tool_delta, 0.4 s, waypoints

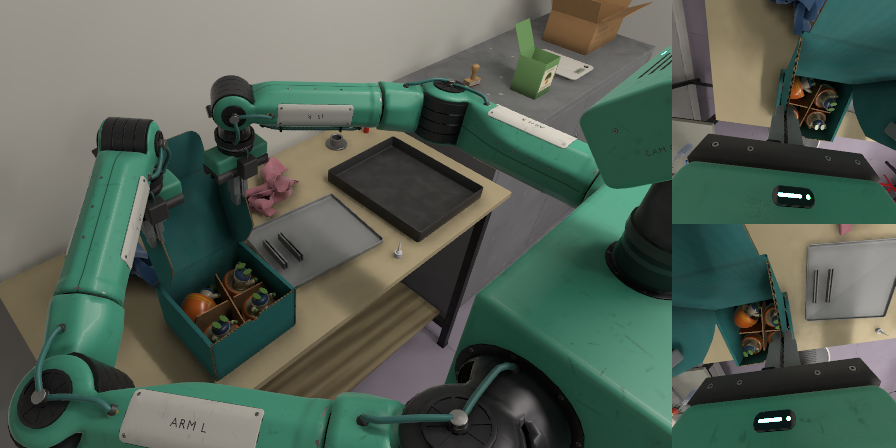R -163 627 755, -5 100 4, 72 0 69, 3. L -291 626 630, -5 100 6, 73 -1 68, 2. Base. Camera 906, 3 68 74, 100 -4 0

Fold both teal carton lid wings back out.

R475500507502517500502 L476501505499517501498 B500500500
